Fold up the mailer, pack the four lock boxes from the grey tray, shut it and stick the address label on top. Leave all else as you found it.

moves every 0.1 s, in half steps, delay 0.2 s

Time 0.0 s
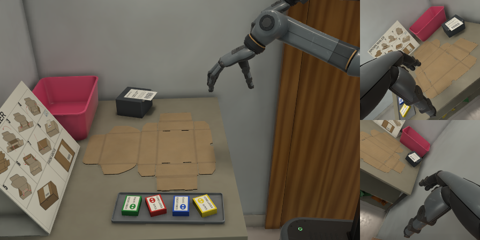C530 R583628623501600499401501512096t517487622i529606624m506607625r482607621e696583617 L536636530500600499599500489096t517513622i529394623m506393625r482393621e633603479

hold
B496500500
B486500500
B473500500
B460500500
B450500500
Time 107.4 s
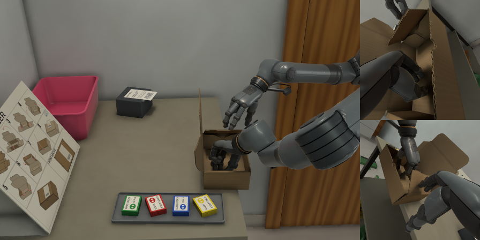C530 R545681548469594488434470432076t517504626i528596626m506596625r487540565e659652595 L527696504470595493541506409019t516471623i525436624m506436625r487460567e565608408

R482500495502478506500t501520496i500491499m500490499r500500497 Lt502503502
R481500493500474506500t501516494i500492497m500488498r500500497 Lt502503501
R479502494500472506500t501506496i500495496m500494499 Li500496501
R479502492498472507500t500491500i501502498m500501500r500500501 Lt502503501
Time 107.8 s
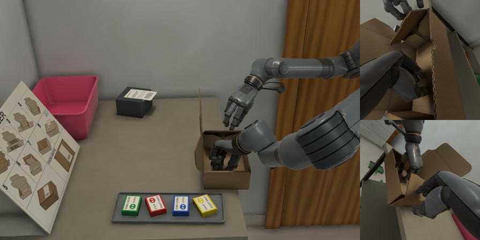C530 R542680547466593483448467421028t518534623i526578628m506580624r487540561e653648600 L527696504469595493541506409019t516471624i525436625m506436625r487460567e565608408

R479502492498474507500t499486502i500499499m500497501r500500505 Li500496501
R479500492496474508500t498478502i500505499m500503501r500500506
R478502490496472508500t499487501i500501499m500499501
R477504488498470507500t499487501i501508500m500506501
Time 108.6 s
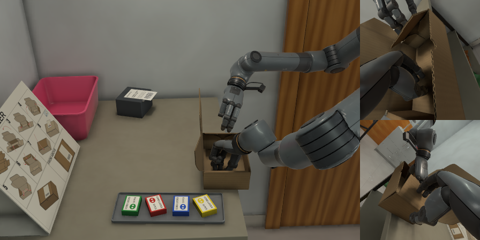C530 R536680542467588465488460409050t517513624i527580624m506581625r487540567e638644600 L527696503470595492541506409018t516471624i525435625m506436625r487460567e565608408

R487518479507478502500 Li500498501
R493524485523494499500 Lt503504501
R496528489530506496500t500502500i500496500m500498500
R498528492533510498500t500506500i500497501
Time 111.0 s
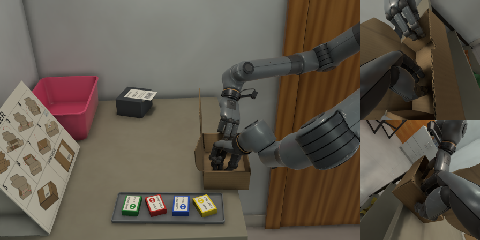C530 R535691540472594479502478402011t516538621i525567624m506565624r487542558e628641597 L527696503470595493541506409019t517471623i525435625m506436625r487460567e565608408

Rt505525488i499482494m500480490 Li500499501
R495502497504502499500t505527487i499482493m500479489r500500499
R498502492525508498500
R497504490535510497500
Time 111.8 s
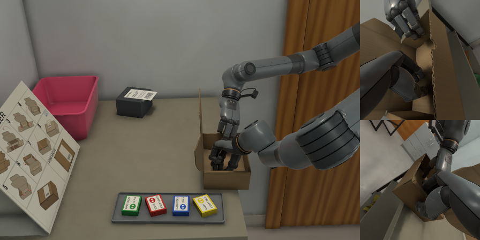C530 R535691540472595487499486401003t516540620i525560622m506560622r486542557e628641598 L527696504469595493541506409019t517472623i525436625m506436625r487460567e565608408

hold
Rt505523489i499490497m500485493
R497514499501500497500t504517494i500494499m500488495r500500499
R497520499t503511496i500497499m500491496 Lt503500500
R496526499t502507498i500499500m500492497
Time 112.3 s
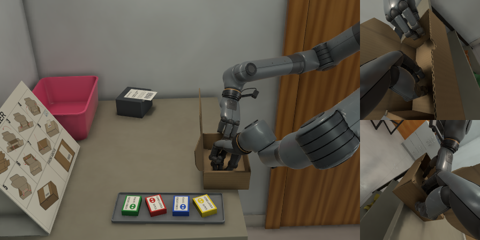C530 R535691540472595487499486401003t516540620i525560623m506560622r486543557e628641598 L527696503470595492541506409019t517471624i525435625m506436625r487460567e565608408

R496532499t502505499m500493497 Li500499500
R496532499t502504500i500500501m500494498
R496526499t502504500i501501501
R498528501t501505499m500496499r500500501
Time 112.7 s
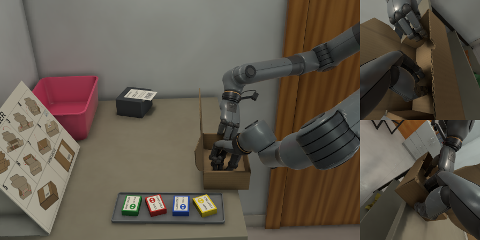C530 R535694540472595487499487401005t516538622i525560623m506559622r486543556e628641597 L527696503469595493541506409019t517471624i525435625m506436625r487460567e565608408

R496534501t501507498i500497499m500495499 Li500501501
R497538503t501508497m500497500 Lt502501501
R499538503
Rt501508498 Li500501500
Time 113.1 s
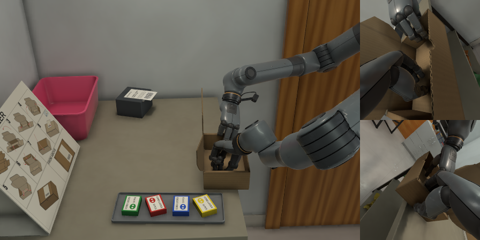C530 R535695540470594487500486401006t517537623i525559623m506558623r486543555e628642597 L527696503469595493541506409018t517470624i525434625m506436625r487460567e565608408

Ri500499500 L499536492t502502500i500501500
Rt501507498
Li500502500
R499530503t502514495i500495499m500494498r500499502 L501532489
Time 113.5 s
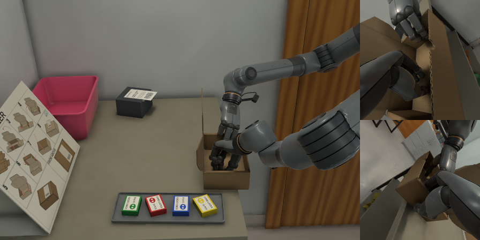C530 R535695540469594487499486401006t517537623i525559623m506559623r486543555e628642597 L527696503469595493541506409019t517471624i525435625m506436625r487460567e565608408

R499512504t504527488i499489496m500488495r500499503 L503520491
R490500509t505535481i499484493m500483491r500499502 L492512496
R464498518 L465510507
R438498529499502498500t506534481i499482492m500481490 L438510518i500502499
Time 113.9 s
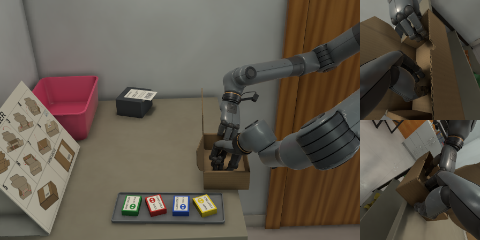C530 R534694540472595487499487401003t517539622i525559624m506559624r486543557e628642597 L527696503470595492541506409020t518472624i525435625m506436625r487460567e565608408

R428498532499504498500t506534481 L426510524497502499500
R428498532r500500499 L426508524t499500500
R428500530 L426508524498502501500t498500501e474490548
R428500530500504500500 L426506524
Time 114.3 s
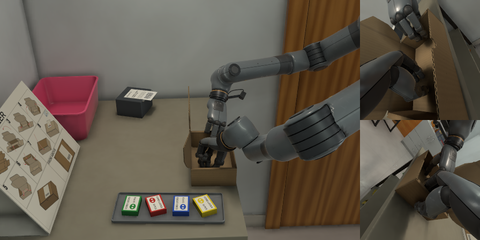C530 R522694545472595488498487401003t516539622i525558624m506559624r486543557e620639594 L515696508471595492541504409018t519471623i525437624m506436625r487460567e561607414

R430498529 L426506524500502500500t498501501i500499500
R443498525t504522490i499490496m500488494 L439506520
R470500512499502498500t501504499i500498499m500498499 L467506509t498502500i500499501
R493500504t500499500i500501500m500501500
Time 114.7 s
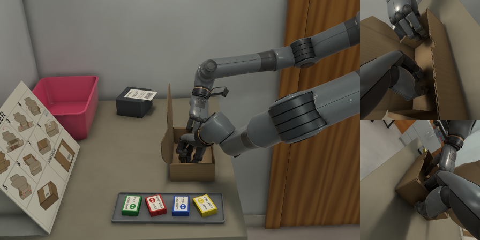C530 R506694552471595488497487401003t516539622i525558624m506559624r486543557e602630583 L499696515472595492540504408017t517470624i525437624m506436625r487460567e554604427

Rt500499500i500502500m500502500
Rt500499500i500502500m500502500 L499506496i500498501
Rt500498500i500502500m500502500r500500501 Lt501500500
Rt500490500i501508500m500507500r500499503 Li500498500
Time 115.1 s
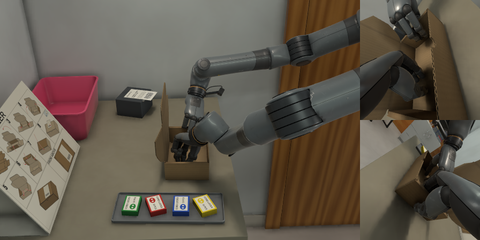C530 R505694553472595488497486401008t516536623i525561624m506562624r486543556e601628582 L498696515471595492539504408019t516471624i525436625m506436625r487460567e554605428

Rt500485500i501513500m500511500r500499505
Rt501488501i501510501m500508500r500499505
Ri500504501r500499506
Rr500499505
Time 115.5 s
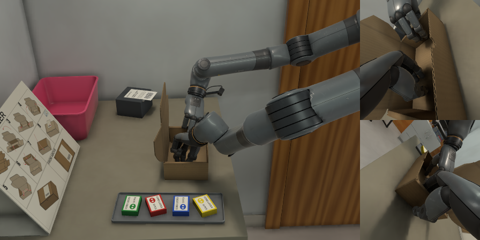C530 R505694553472595488496486401031t516524623i526572624m506571624r487542561e601628582 L497696515471595492539504408019t517471624i525436624m506436625r487460567e554605428

Rr500499504
Rr500500502
Rr500500502
Rr500500502 Lt500499499i500498501
hold
R502488499r500500502
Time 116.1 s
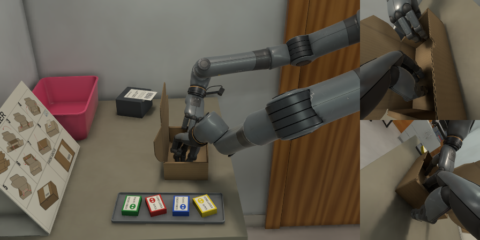C530 R505694553472595488496486401033t517522624i526572625m506571624r487540566e601628582 L497696515471595492539504408019t517471624i525436624m506436625r487460567e554605428

R508450499
R514420498500502500500t500498500i500502500m500502500r500499500
R516416497498506501500r500500499 Lt500501501
R512432498496514499500m500502500e527496539 L501502497
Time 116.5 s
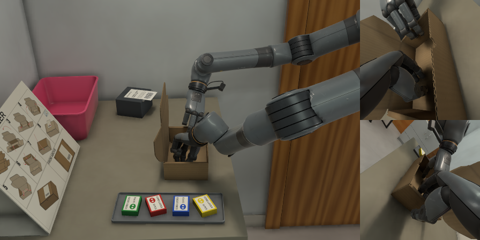C530 R507684552472595488496487401033t517522624i526572625m506572624r487540568e605629588 L497696515471595492539504408018t517470623i525436625m506436625r487460567e554605428

R506454498491524499500e528502533 L501494497i500497500
R503472497489530497500 L505488496498502501500
R505474496489532497500 L513486489i500500499
R505472496489532499500 L518488486500502500500i500502500
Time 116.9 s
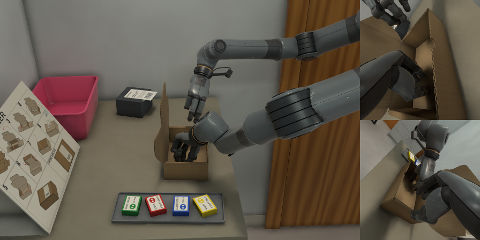C530 R509674552471595488483483403037t517520624i526573625m506574624r487540567e610629594 L498695514471595492539504408020t517471624i525434625m506436625r487460567e554604428

R504474494489532499500
R504476494489532497500
R505476496489534497500
R505476496487534500500
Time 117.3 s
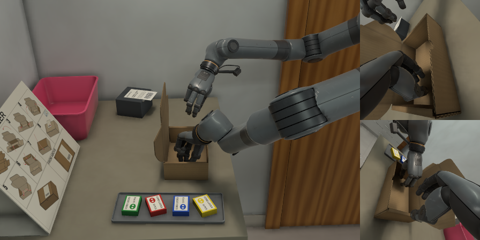C530 R510667551469594488457475413037t517520624i526573625m506574624r487540567e618633598 L500694512471595492538504408019t517471624i525435625m506436625r487460567e555602425

R505474496489532499500
R504474494489532499500
R504474494489534499500
R504476494489534497500
